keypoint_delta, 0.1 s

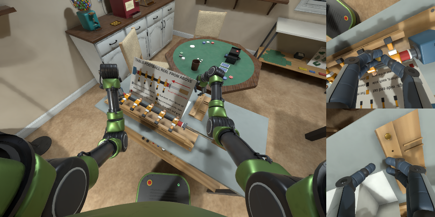R 278 683 629, 1 100 0, 64 -1 -77, 21, tips 0 -19 145, 12 18 146, -12 18 146. L -279 591 511, 4 100 -7, -49 8 87, 0, tips 0 9 145, 12 -5 145, -12 -12 147. Base. Camera 1543, 1 82 57, 100 -1 0

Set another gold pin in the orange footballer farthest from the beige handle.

R506500499495501503500501496t500500500i500501500m500500500 L506498499498499500498499500t500493497i500498501m500514494 B500499500
